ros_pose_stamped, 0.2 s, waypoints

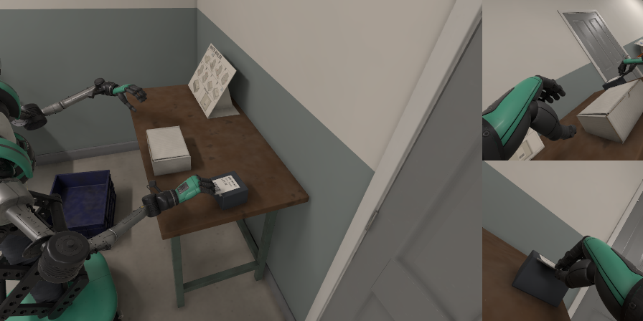R 636 -308 964, 84 -6 -54, 54 -3 84, 0, tips 15 39 125, 21 51 126, 4 52 125, -12 49 122, -28 49 110. L 561 269 1040, 42 -70 -58, -36 45 -81, 61, tips 15 -8 124, 21 -85 125, 4 -85 125, -13 -85 122, -27 -88 109. Base. Camera 236 -1037 1771, 46 63 -63, 84 -53 8
right_pose: {position: {x: 0.6361, y: -0.3084, z: 0.9637}, orientation: {x: 0.639, y: 0.600, z: 0.327, w: 0.353}}
right_gripper: {position: 0.0000}
right_thumb: {thumb_x: 0.0151, thumb_y: 0.0390, thumb_z: 0.1246}
right_index: {index_x: 0.0212, index_y: 0.0511, index_z: 0.1259}
right_middle: {middle_x: 0.0040, middle_y: 0.0520, middle_z: 0.1252}
right_ring: {ring_x: -0.0124, ring_y: 0.0494, ring_z: 0.1218}
right_little: {little_x: -0.0278, little_y: 0.0493, little_z: 0.1097}
left_pose: {position: {x: 0.5608, y: 0.2687, z: 1.0401}, orientation: {x: -0.271, y: 0.846, z: -0.447, w: 0.107}}
left_gripper: {position: 0.0614}
left_thumb: {thumb_x: 0.0152, thumb_y: -0.0083, thumb_z: 0.1242}
left_index: {index_x: 0.0213, index_y: -0.0849, index_z: 0.1255}
left_middle: {middle_x: 0.0039, middle_y: -0.0846, middle_z: 0.1250}
left_ring: {ring_x: -0.0129, ring_y: -0.0852, ring_z: 0.1220}
left_little: {little_x: -0.0273, little_y: -0.0876, little_z: 0.1091}
base: {forward: 0.0000, left: 0.0000, turn_left: 0.000}

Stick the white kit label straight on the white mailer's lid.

right_pose: {position: {x: 0.6380, y: -0.3084, z: 0.9692}, orientation: {x: 0.641, y: 0.601, z: 0.326, w: 0.348}}
right_thumb: {thumb_x: 0.0170, thumb_y: 0.0580, thumb_z: 0.1177}
right_index: {index_x: 0.0200, index_y: 0.0407, index_z: 0.1222}
right_middle: {middle_x: 0.0039, middle_y: 0.0479, middle_z: 0.1237}
right_ring: {ring_x: -0.0118, ring_y: 0.0461, ring_z: 0.1208}
right_little: {little_x: -0.0277, little_y: 0.0492, little_z: 0.1097}
left_pose: {position: {x: 0.5728, y: 0.2513, z: 1.0414}, orientation: {x: -0.263, y: 0.871, z: -0.403, w: 0.097}}
left_gripper: {position: 0.0435}
left_thumb: {thumb_x: 0.0152, thumb_y: -0.0190, thumb_z: 0.1242}
left_index: {index_x: 0.0213, index_y: -0.0746, index_z: 0.1255}
left_middle: {middle_x: 0.0039, middle_y: -0.0743, middle_z: 0.1250}
left_ring: {ring_x: -0.0129, ring_y: -0.0751, ring_z: 0.1220}
left_little: {little_x: -0.0273, little_y: -0.0767, little_z: 0.1091}
